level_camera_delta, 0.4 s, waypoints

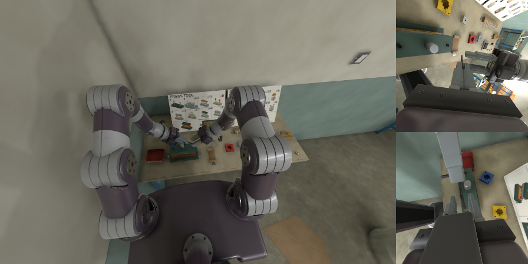R -26 680 394, -71 70 -9, -13 0 99, 30. L -78 653 388, 70 71 9, 70 -71 9, 4. Camera 889, 0 82 57, 100 0 0

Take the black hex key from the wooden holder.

R544482510459546484500 L501488499501501500496
